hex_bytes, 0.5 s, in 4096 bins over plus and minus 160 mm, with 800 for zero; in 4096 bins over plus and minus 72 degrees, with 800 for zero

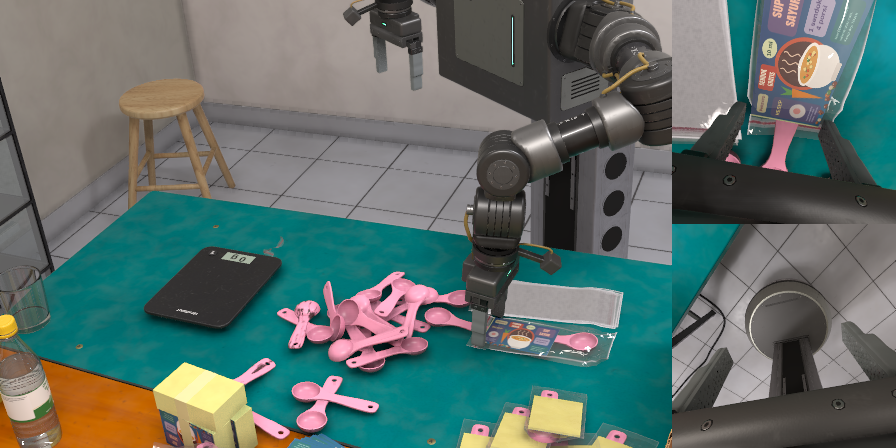R 53 719 1786, 0 100 0, -50 0 86, 110. L 154 944 1270, -8 100 4, -48 0 -88, 74. Camera 962, -5 50 86, 100 9 0

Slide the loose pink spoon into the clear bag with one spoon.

80080080080080080000058482E7468058E684F72C
